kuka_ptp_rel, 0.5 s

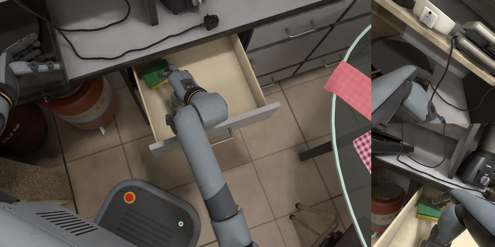R joints 14 15 -42 102 31 -55 11, 492 81 104, -10 32 -94, 75 65 14, 96, tips 17 -13 122, 29 106 123, 6 107 125, -13 40 67. L joints -46 12 29 143 -145 43 -95, 399 357 279, 83 -38 -40, -31 -92 24, 96, tips 17 13 122, 29 -106 124, 6 -107 125, -18 -107 121. Torso joints 565. Camera 239 -101 947, 22 11 -97, 44 -90 -1

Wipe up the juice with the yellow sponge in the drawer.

R: PTP_REL {A1 7.08, A2 -2.39, A3 -7.57, A4 -15.92, A5 0.99, A6 12.25, A7 3.03}
L: PTP_REL {A1 -0.12, A2 -0.03, A3 0.01, A4 0.08, A5 0.06, A6 -0.07, A7 -0.02}
